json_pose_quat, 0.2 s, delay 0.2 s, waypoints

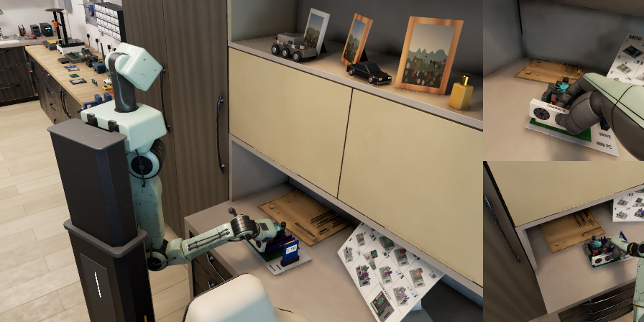R 436 -220 81, 29 36 -89, 86 -50 9, 9, tips 21 43 147, 31 72 150, 10 72 150, -14 52 68. Base. Camera -702 -895 1148, 73 49 -47, 56 -83 1
{"arm": {"position": [0.436, -0.220, 0.081], "rotation": [0.081, -0.835, -0.496, -0.224], "gripper": 0.009, "thumb": [0.021, 0.043, 0.147], "index": [0.031, 0.072, 0.150], "middle": [0.010, 0.072, 0.150], "ring": [-0.014, 0.052, 0.068]}, "base": [0.000, 0.000, 0.000]}

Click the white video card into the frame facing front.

{"arm": {"position": [0.436, -0.215, 0.074], "rotation": [0.086, -0.836, -0.495, -0.218], "gripper": 0.000, "thumb": [0.025, 0.080, 0.130], "index": [0.027, 0.048, 0.141], "middle": [0.007, 0.052, 0.139]}}
